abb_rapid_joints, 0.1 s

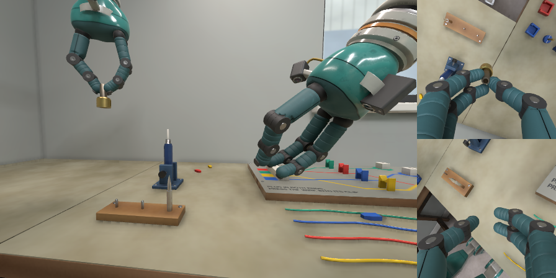R joints 82 70 -41 137 -94 65 -41, 405 -51 82, 20 60 -78, 62 -69 -37, 19, tips 0 -19 146, 12 18 146, -12 17 146. L joints 140 81 -89 104 -62 99 167, 459 239 205, -1 1 -100, -40 92 1, 0, tips 0 10 145, 12 -11 146, -12 -3 145. Torso joints 396. Base. Camera 188 11 123, 99 12 -6, 12 -99 0
T_ROB_R: MoveAbsJ [82.1,70.4,-41.0,136.6,-93.5,65.1,-40.6], vmax, fine, tool0;
T_ROB_R: g_MoveTo 19.5;
T_ROB_R: Set_thumb [0.0,-18.9,145.6];
T_ROB_R: Set_index [11.5,18.3,146.4];
T_ROB_R: Set_middle [-11.5,17.2,146.1];
T_ROB_L: MoveAbsJ [140.3,81.0,-89.2,104.3,-61.9,98.6,166.8], vmax, fine, tool0;
T_ROB_L: g_MoveTo 0.0;
T_ROB_L: Set_thumb [0.0,9.7,145.1];
T_ROB_L: Set_index [11.5,-11.1,146.2];
T_ROB_L: Set_middle [-11.5,-3.3,145.0];
Set_torso [395.8];
Set_base [0.0,0.0,0.0];

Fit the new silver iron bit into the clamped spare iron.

T_ROB_R: MoveAbsJ [84.4,61.2,-45.7,133.2,-98.5,64.6,-43.5], vmax, fine, tool0;
T_ROB_R: g_MoveTo 19.8;
T_ROB_R: Set_thumb [0.0,-19.0,145.6];
T_ROB_R: Set_index [11.5,18.3,146.3];
T_ROB_R: Set_middle [-11.5,17.4,146.2];
T_ROB_L: MoveAbsJ [140.5,81.0,-89.1,104.2,-61.8,98.7,166.8], vmax, fine, tool0;
T_ROB_L: Set_thumb [0.0,5.9,143.4];
T_ROB_L: Set_index [11.5,-4.4,143.4];
T_ROB_L: Set_middle [-11.5,-3.2,145.0];
Set_base [0.0,-0.2,0.0];
